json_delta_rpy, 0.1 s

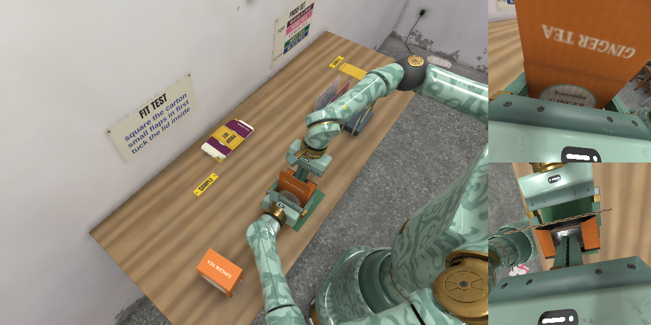R 465 102 119, -2 25 -97, 100 7 0, 2. L 464 98 67, 7 -98 -18, -100 -7 1, 103. Base. Camera 320 523 847, 36 -42 -83, -76 -65 0

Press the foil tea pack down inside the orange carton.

{"right": {"grip": 0.06}, "left": {"grip": 0.90}}
